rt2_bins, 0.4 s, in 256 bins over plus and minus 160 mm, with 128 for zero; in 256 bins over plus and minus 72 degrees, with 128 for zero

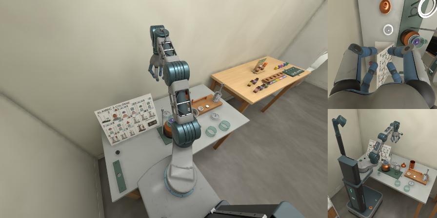R 619 -199 410, 0 0 -100, -71 71 0, 46, tips 0 -33 157, 32 0 157, 0 32 157, -32 0 158. Base. Camera 9 123 837, 57 -34 -75, -51 -86 0

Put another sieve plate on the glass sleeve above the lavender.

0 128 128 128 128 128 128 181 128 128 128 128 128 128 128 128 128 128 128 128 170 127 124
